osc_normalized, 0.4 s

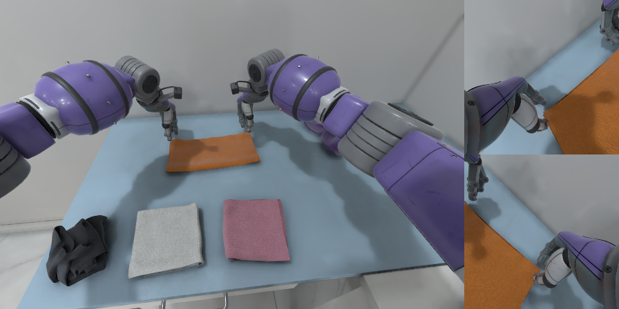R 694 -106 870, -20 -5 -98, 95 21 -21, 23, tips 15 28 124, 21 66 125, 4 66 125, -13 66 122. L 675 136 870, -21 2 -98, -98 6 21, 36, tips 12 -29 124, 22 -74 129, 4 -86 125, -12 -87 121. Base. Head -6 46. Camera 179 -8 1271, 69 -7 -72, -10 -100 0

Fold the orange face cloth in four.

[-0.088, 0.007, 0.078, 0.036, -0.064, 0.161, 0.25, 0.000, -0.022, 0.000, 0.000, 0.022, 0.000, 0.000, 0.022, 0.000, 0.000, 0.022, 0.000, -0.093, -0.008, 0.082, -0.023, -0.064, -0.172, 0.25, 0.010, 0.025, 0.003, -0.002, 0.026, -0.015, 0.000, 0.044, 0.000, 0.000, 0.051, 0.001, 0.000, 0.000, 0.000, 0.000, 0.000]
